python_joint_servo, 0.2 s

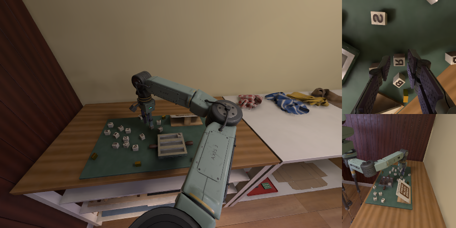R joints 42 102 -82 96 -77 96 -70, 743 61 71, 0 0 -100, 83 56 0, 31. Torso joints 591. Base. Camera 242 -10 513, 78 -9 -62, -11 -99 0
arm.servo_j([0.740, 1.778, -1.433, 1.670, -1.349, 1.682, -1.213])
arm.gripper.move(0.031)
torso.move(0.591)
base.move(0.000, 0.000, 0.000)

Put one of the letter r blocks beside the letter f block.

arm.servo_j([0.741, 1.764, -1.448, 1.679, -1.363, 1.668, -1.206])
